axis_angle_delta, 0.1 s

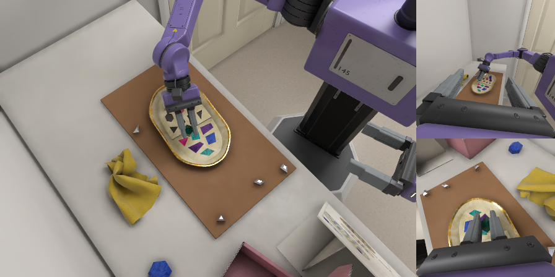R 493 -312 91, 40 55 -74, 81 -58 0, 21. L 410 56 336, 7 -100 -7, -98 -6 -18, 94. Camera 799 -31 928, -35 -25 -91, -60 80 1

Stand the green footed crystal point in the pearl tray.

right position: -1.7 -6.8 -0.4; rotation: -0.24 0.20 0.95 4.7; gripper: 1.3
left position: 0.0 0.0 0.0
